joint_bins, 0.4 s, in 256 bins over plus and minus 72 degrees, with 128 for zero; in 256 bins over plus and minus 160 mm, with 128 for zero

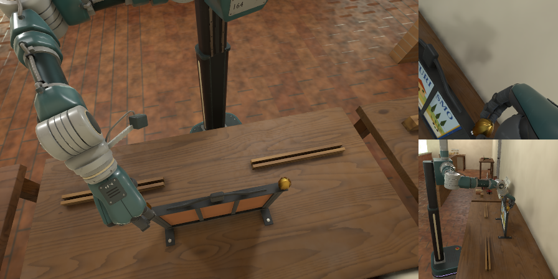R joints 77 95 -84 98 91 -46 -2, 472 -489 294, -1 0 -100, 100 9 -1, 21, tips 15 29 124, 24 65 125, 6 65 125, -10 43 55, -22 42 51. Torso joints 790. Base. Camera 639 -394 775, -45 21 -87, 48 88 -3

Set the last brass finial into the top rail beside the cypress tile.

127 127 127 127 128 130 128 17 128 128 128 128 128 128 128 128 128 128 128 128 128 128 128 128 128 128 128
